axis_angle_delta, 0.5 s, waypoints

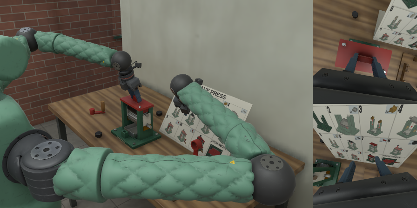R 737 -292 204, 57 6 -82, 9 -100 -1, 58. L 726 15 204, 33 -8 -94, -26 -97 0, 40. Base. Camera -270 -845 784, 73 54 -42, 60 -80 0

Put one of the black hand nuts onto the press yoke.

right position: 0.0 0.0 0.0
left rotation: 0.32 0.94 0.13 0.5; gripper: 5.2
base: 0.0 0.0 0.0
